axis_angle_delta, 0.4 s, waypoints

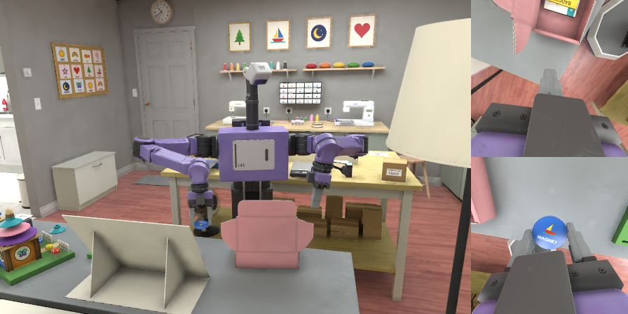R 457 -227 889, 19 1 -98, 11 -99 1, 56. L 569 191 999, 3 -16 -99, -100 1 -3, 0. Base. Camera 1699 -87 1465, -97 0 -25, 1 100 -2

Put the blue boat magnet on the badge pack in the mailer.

right position: 7.3 16.9 0.1; rotation: 0.53 -0.50 -0.69 0.7; gripper: 4.7
left position: 0.0 0.0 0.0; rotation: -0.94 0.32 -0.07 0.1; gripper: 0.0
base: 0.0 0.0 0.0
